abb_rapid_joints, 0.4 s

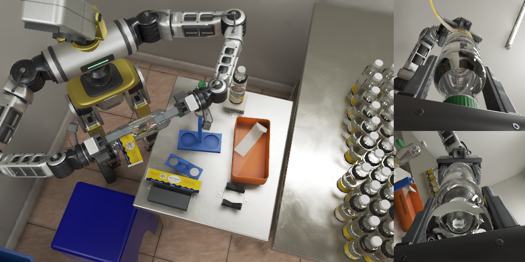R joints 75 51 -63 109 -26 38 -139, 421 -18 377, 0 100 1, 23 -1 97, 59. L joints 102 62 -95 107 2 45 31, 423 79 378, 1 -100 -2, 42 -2 91, 58. Torso joints 479. Base. Camera 932 -62 1393, -38 20 -90, 47 88 0
T_ROB_R: MoveAbsJ [75.3,50.7,-63.3,109.0,-26.4,37.6,-139.1], vmax, fine, tool0;
T_ROB_R: g_MoveTo 59.0;
T_ROB_L: MoveAbsJ [101.6,62.0,-95.0,107.1,1.7,44.9,31.0], vmax, fine, tool0;
T_ROB_L: g_MoveTo 57.8;
Set_torso [479.1];
Set_base [0.0,0.0,0.0];

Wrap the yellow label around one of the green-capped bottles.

T_ROB_R: MoveAbsJ [75.3,50.8,-63.4,109.1,-26.5,37.5,-139.1], vmax, fine, tool0;
T_ROB_R: g_MoveTo 54.1;
T_ROB_L: MoveAbsJ [101.0,62.1,-94.6,107.2,2.5,44.8,30.3], vmax, fine, tool0;
T_ROB_L: g_MoveTo 48.4;
